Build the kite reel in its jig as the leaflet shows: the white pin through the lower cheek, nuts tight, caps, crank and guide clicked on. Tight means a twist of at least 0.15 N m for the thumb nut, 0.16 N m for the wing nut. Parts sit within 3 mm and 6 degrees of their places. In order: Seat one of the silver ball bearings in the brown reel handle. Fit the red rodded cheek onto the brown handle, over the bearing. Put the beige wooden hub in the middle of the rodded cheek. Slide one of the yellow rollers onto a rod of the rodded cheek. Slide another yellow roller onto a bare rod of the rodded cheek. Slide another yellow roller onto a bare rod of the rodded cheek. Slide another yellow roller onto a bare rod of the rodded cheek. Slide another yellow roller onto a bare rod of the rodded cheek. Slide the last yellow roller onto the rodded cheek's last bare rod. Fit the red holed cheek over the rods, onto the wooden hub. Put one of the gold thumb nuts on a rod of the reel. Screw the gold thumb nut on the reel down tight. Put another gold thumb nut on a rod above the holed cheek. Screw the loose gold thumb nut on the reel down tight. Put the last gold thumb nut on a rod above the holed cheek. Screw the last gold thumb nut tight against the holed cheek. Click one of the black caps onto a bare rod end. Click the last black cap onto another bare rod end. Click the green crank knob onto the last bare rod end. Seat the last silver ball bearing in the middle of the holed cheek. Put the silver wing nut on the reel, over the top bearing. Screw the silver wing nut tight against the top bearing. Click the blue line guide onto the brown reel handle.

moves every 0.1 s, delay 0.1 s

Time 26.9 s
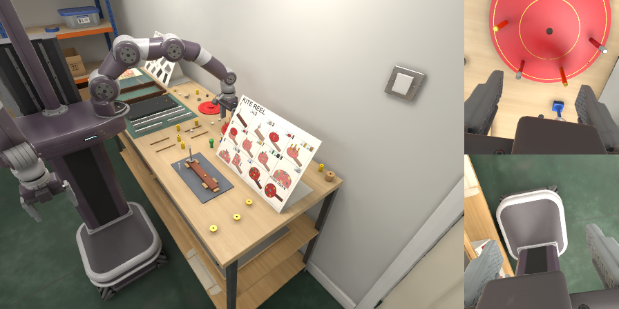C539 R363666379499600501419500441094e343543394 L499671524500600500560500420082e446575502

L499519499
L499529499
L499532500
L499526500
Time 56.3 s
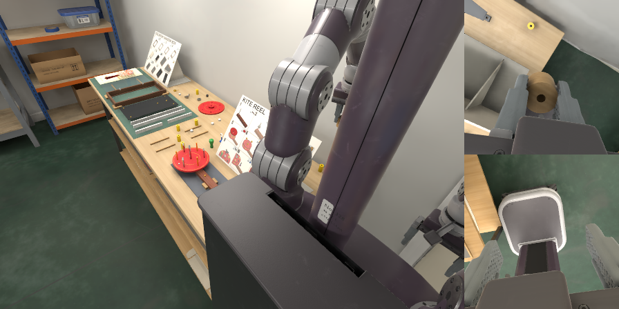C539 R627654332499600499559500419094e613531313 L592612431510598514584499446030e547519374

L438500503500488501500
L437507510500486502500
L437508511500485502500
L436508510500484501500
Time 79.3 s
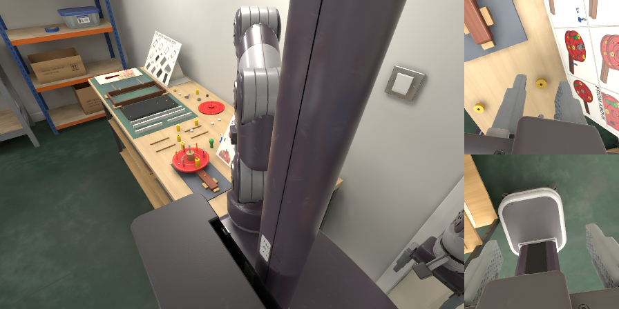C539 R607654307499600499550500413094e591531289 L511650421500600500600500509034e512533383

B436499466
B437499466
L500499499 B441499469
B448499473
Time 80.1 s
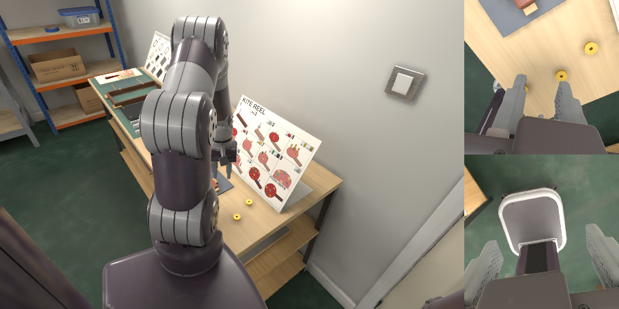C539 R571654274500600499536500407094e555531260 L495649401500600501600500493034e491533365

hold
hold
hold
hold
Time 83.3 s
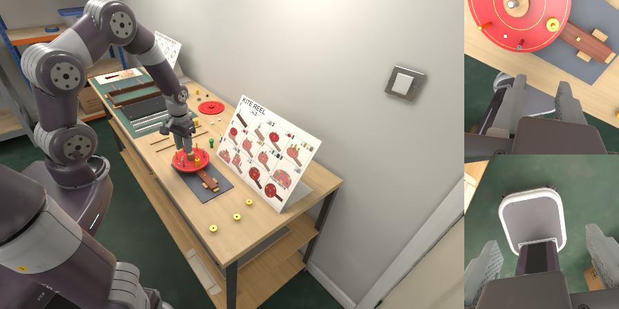C539 R453654292499600500480500402094e429531289 L457649440500600500580500440034e432533412

B441547452
B441547452
B441547452
B441547452
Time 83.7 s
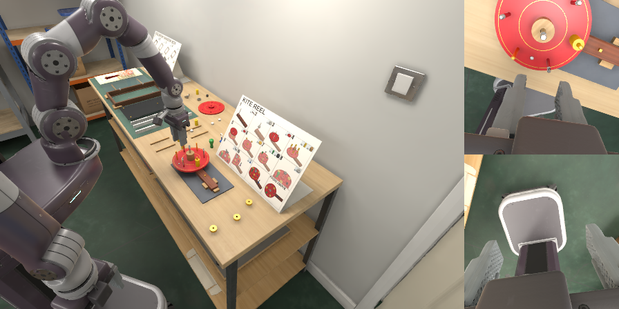C539 R429654305499600500468500405094e408531303 L451649451500600500572500431034e425533424

B442547453
B442547453
B443546453
B444544455
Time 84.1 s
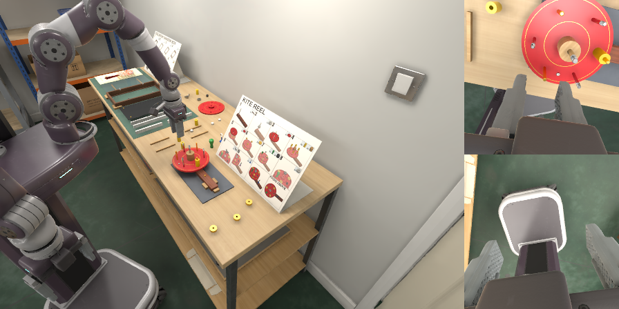C539 R401654326499600500453500412094e377531330 L447650467500600500560500420034e416533447

B445543456
B447543456
B448542457
B449540459
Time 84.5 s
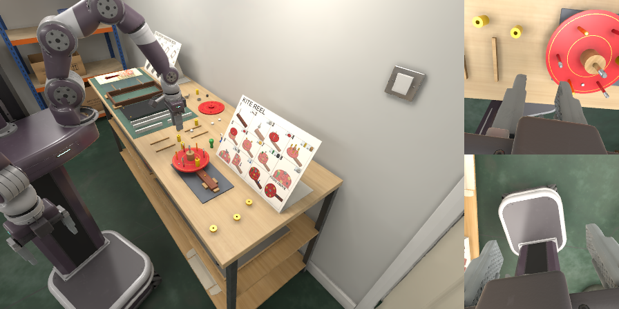C539 R381654346499600500441500419094e358531354 L446649480500600500548500413034e412533464

B451538461
B453537462
B455536463
B457534465
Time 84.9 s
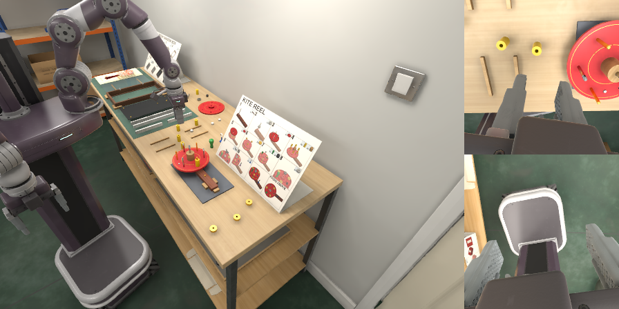C539 R366654367499600500432500426094e344531377 L446649492500600500538500407034e410533480

B459532467
B462529470
B465527472
B467525473
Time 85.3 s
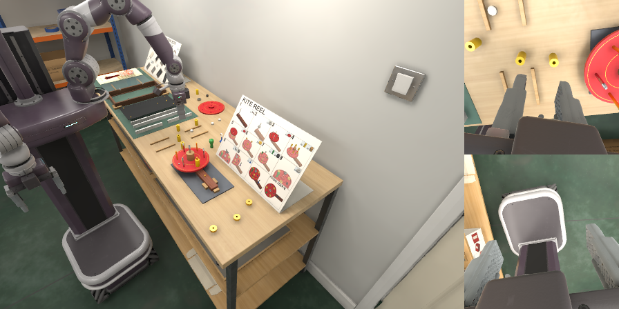C539 R356654382499600500426499432094e336531392 L446650500500600500530500405034e410533490

B470523475
B473521478
B476519481
B479516484
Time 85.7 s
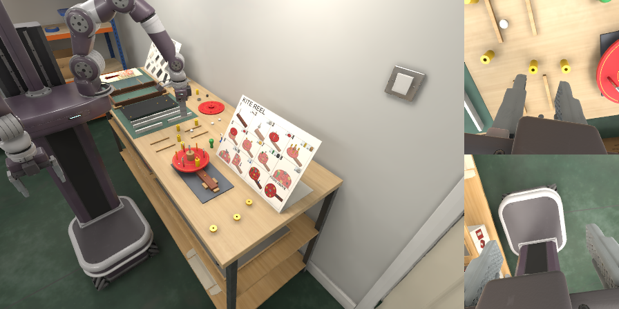C539 R349654396499600500422500438094e330531407 L448650507500600500523500403034e410533500

B482513486
B485511488
B488509491
B492506494
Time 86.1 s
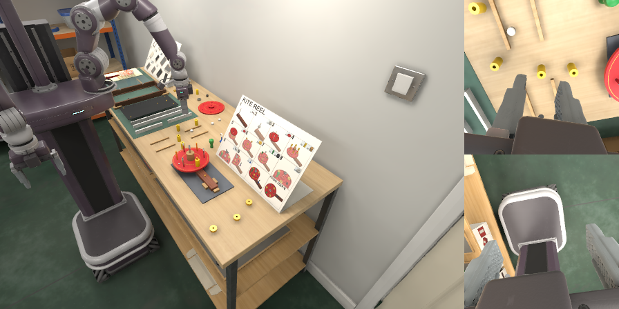C539 R345654404499600500419500441094e326531418 L449649511500600500519500402034e411533507

B495503496
hold
hold
hold
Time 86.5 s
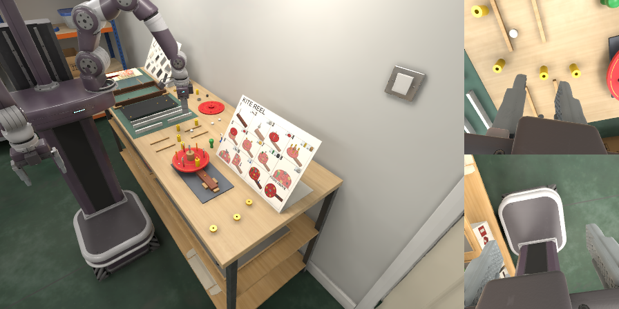C539 R345654406499600501419500442094e326531420 L449649512500600500518500402034e411533508

hold
hold
hold
hold
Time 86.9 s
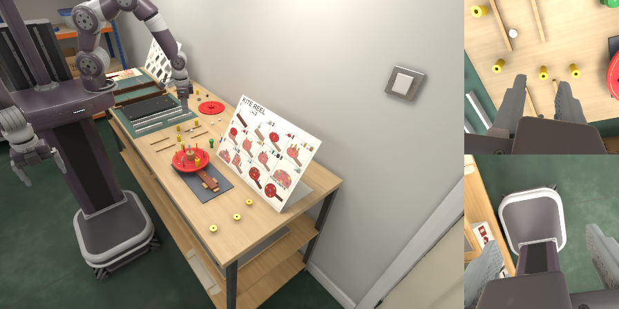C539 R345654406499600501419499442094e326531420 L449650512500600500518500402034e411533508

hold
R499503500e500503500 L499502500e500503500
R499510500e500511500 L499510500e500511500
R499518500e500518500 L499518500e500518500
R499523500e501523499 L499522500e501522500
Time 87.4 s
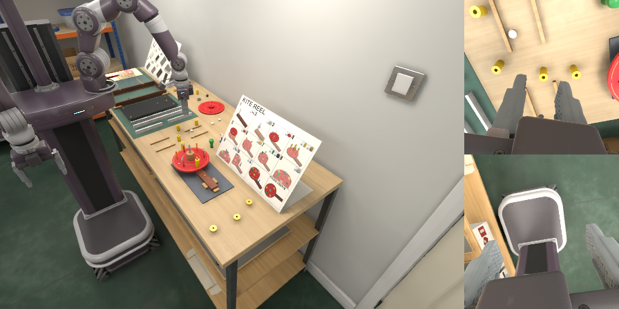C539 R345656406499600501419500442094e326533420 L449652512500600500518500402034e412535508

R499523500e501523499 L499522500e501523500
R499520500e499521500 L498519500e499521500
R498513500e497515502 L498513500e497515500
hold
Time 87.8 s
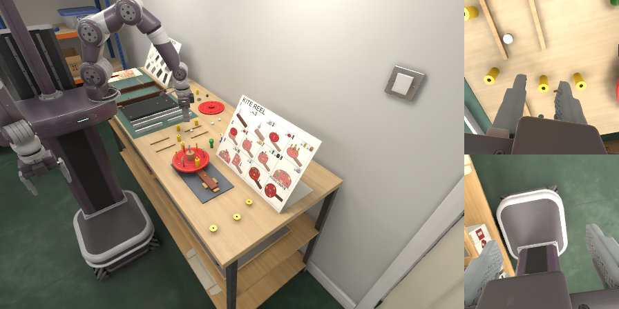C539 R345666405499600501419499442094e326543420 L449662511500600500518500402034e412545508

hold
R499500500
L499500500
hold
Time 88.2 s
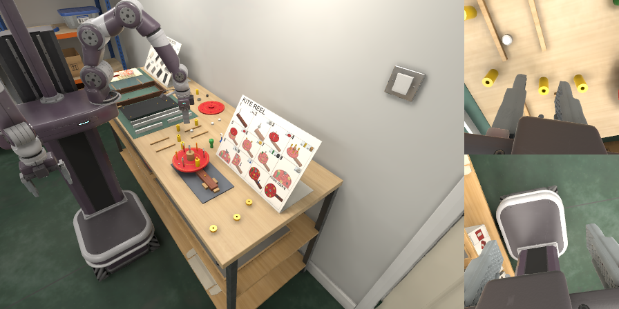C539 R345668405499600501419499442094e326545420 L449663512500600500518500402034e412547508

L498500498
L497502492500502500500
L495505483500506500500
L492511470500511500500
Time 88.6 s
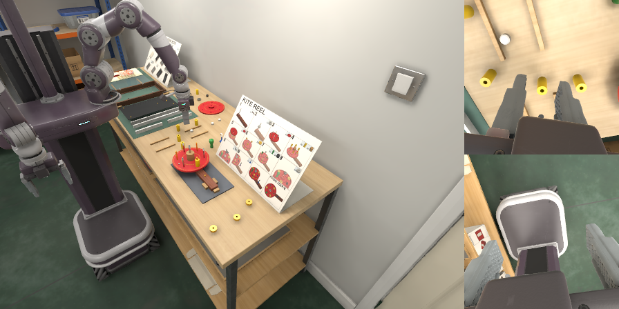C539 R345668406499600501419499442094e326545420 L448664509500600500516500401034e412547505

L490515462500513500500
L490516465500513500500
L492515473499510500500
L495513485499506500500
